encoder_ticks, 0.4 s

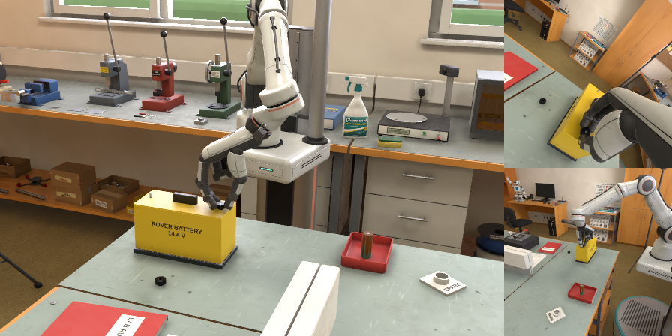R joints -35 32 88 -63 92 99, 602 220 156, 1 0 -100, 22 -98 0, 13, tips 22 50 175, 34 84 177, 9 85 177, -14 59 81, -31 59 73. Torso joints 525. Base. Camera 1650 928 686, -81 -48 -33, -52 85 2
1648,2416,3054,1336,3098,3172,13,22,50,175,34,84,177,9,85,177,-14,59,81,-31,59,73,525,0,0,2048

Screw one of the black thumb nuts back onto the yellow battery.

1717,2608,2734,1329,3551,3274,0,23,65,170,32,77,175,8,77,174,-15,61,79,-30,59,72,525,0,0,2048
